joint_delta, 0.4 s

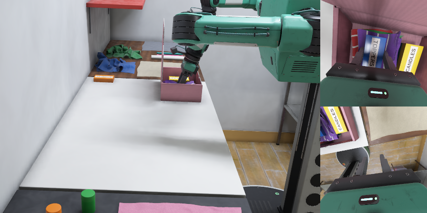R joints 83 100 -78 139 94 -92 39, 324 -433 192, 0 0 -100, -1 -100 0, 36. L joints 88 -11 -109 94 67 -78 111, 457 -188 45, 34 0 -94, 1 -100 0, 54. Torso joints 616. Base. Camera 551 1363 570, -1 -93 -38, -100 -1 4

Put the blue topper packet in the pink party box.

L500500500500500500499512 B500500500
